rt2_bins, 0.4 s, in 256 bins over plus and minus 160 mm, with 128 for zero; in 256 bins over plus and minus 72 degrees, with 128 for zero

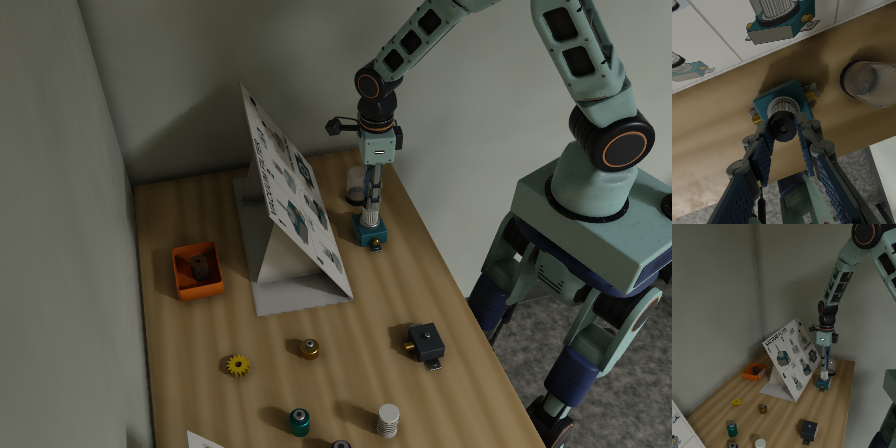R 273 -318 112, 0 0 -100, -50 -87 0, 26. Camera 929 428 1001, -43 -57 -70, -80 60 1

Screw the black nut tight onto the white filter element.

0 128 127 128 129 128 102 255
